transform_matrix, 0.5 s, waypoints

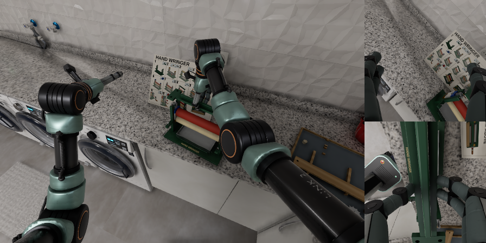R 661 -74 263, 0 0 -100, 84 -54 0, 30, tips 0 -23 144, 12 24 146, -12 24 146. L 630 291 385, 87 7 -49, 29 -87 40, 126, tips 0 75 145, 12 -74 147, -12 -74 147. Base. Head 0 49. Camera 132 4 757, 66 0 -75, 0 -100 0
right matrix: 0.540 0.842 0.002 0.661 0.842 -0.540 0.000 -0.074 0.001 0.001 -1.000 0.263; gripper: 0.030; thumb: 0.000 -0.023 0.144; index: 0.012 0.024 0.146; middle: -0.012 0.024 0.146
left matrix: 0.394 0.294 0.871 0.630 0.490 -0.869 0.071 0.291 0.777 0.399 -0.486 0.385; gripper: 0.126; thumb: 0.000 0.075 0.145; index: 0.012 -0.074 0.147; middle: -0.012 -0.074 0.147
base: 0.000 0.000 0.000
head: 0.001 0.850

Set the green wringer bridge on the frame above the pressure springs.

right matrix: 0.540 0.841 0.001 0.665 0.841 -0.540 0.000 -0.077 0.001 0.000 -1.000 0.257; gripper: 0.015; thumb: 0.000 0.002 0.134; index: 0.012 0.004 0.139; middle: -0.012 0.004 0.139
left matrix: 0.395 0.294 0.871 0.634 0.490 -0.869 0.071 0.288 0.777 0.399 -0.487 0.384
base: 0.000 0.000 -0.001
head: -0.002 0.850
